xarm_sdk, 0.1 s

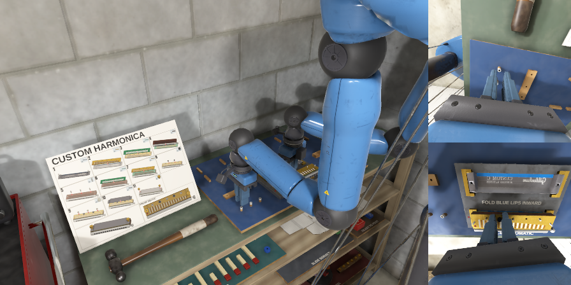R 378 30 66, 0 0 -100, 20 -98 0, 15. L 367 254 59, 0 0 -100, 100 0 0, 16. Base. Camera -287 726 757, 74 -43 -51, -53 -85 -5
right.set_servo_cartesian([378.3, 30.3, 65.9, -179.9, 0.1, 11.7])
right.set_gripper_position(132)
left.set_servo_cartesian([366.5, 253.8, 59.2, -179.9, 0.1, 90.2])
left.set_gripper_position(141)
base.move(0.0, 0.0, 0.0)

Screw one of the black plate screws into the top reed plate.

right.set_servo_cartesian([378.4, 30.5, 66.3, -179.9, 0.1, 22.5])
base.move(0.1, 0.0, 0.0)
